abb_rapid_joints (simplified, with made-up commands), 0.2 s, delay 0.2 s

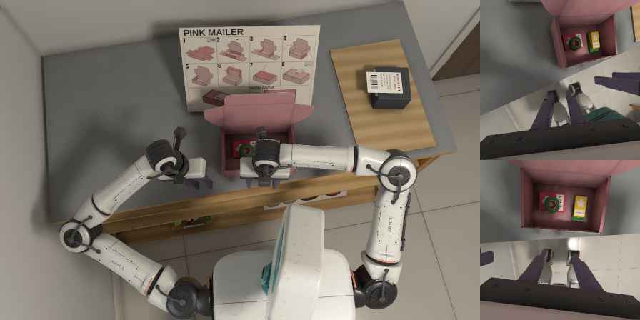R joints 127 10 -99 95 -54 86 -94, 360 18 122, 0 0 -100, -9 -100 0, 62. L joints 103 58 -70 114 -60 100 -121, 362 191 142, -2 -30 -95, -9 -95 31, 30. Torso joints 203. Base. Camera 12 107 1373, 32 -2 -95, -6 -100 0
T_ROB_R: MoveAbsJ [126.8,10.0,-98.7,95.4,-53.7,85.8,-93.9], v10, fine, tool0;
T_ROB_R: g_MoveTo 62.4;
T_ROB_L: MoveAbsJ [102.7,58.3,-69.5,113.6,-59.9,100.1,-121.0], v10, fine, tool0;
T_ROB_L: g_MoveTo 29.8;
Set_torso [203.4];
Set_base [0.0,0.0,0.0];

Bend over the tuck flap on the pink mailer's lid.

T_ROB_R: MoveAbsJ [122.2,24.0,-97.2,86.6,-44.3,88.4,-91.7], v400, fine, tool0;
T_ROB_R: g_MoveTo 36.4;
T_ROB_L: MoveAbsJ [101.1,55.0,-70.5,109.2,-63.2,99.2,-122.3], v150, fine, tool0;
T_ROB_L: g_MoveTo 17.8;
Set_base [-0.4,-0.1,0.0];
